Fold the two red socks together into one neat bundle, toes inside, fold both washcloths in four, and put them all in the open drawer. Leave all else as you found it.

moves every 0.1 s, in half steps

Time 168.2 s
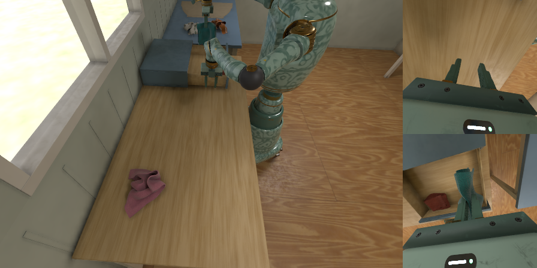C550 R510638604501600500508500600010e569593643 L517666474500600500600500496040e551607409

hold
hold
hold
hold
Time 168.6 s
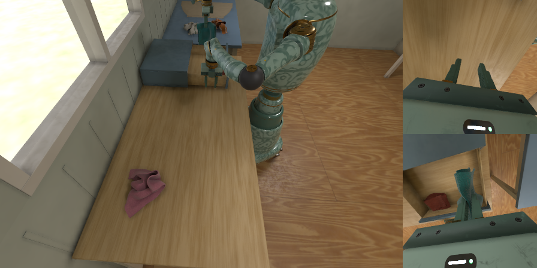C550 R510638604501600500508500600010e569593643 L517666474500600500600500496040e551607409

hold
hold
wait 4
R498512500
R496528503
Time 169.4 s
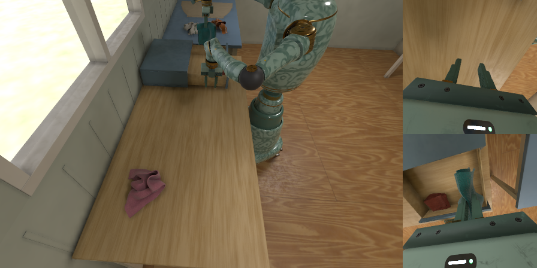C550 R510639604501600500508500600010e569593643 L517666474500600500600500496040e551607409

R493548507
R490560510500500502500
R489564516
R492560522
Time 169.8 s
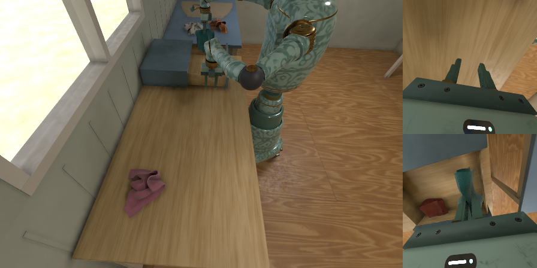C550 R508651606501600500507500600010e569600643 L517666474500600500600500496040e551607409

R500552520
R507544517504500501500
R518536509508500501500
R526534499512500500500
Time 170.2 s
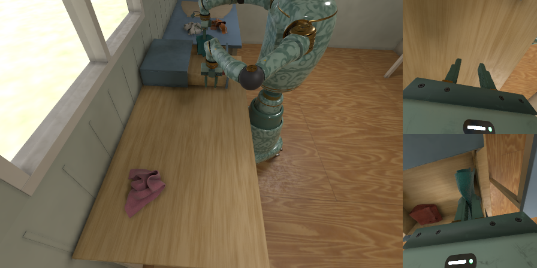C550 R509662610500600503507497600010e571604644 L517666474500600500600500496040e551607409

R531532490516500499500
R530530485518500497500
R524530475518500497500
R516532467520500498500
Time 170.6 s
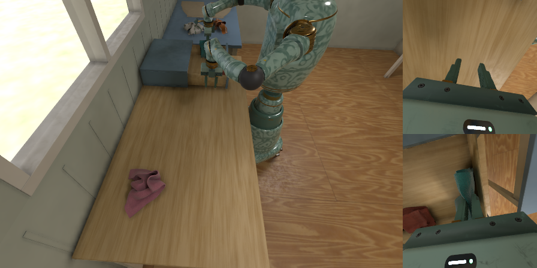C550 R515669606501599515507485599010e570606642 L517666474500600500600500496040e551607409

R511534459522500498500
R508536454522500498500
R503538451520500498500
R501542451518500499500
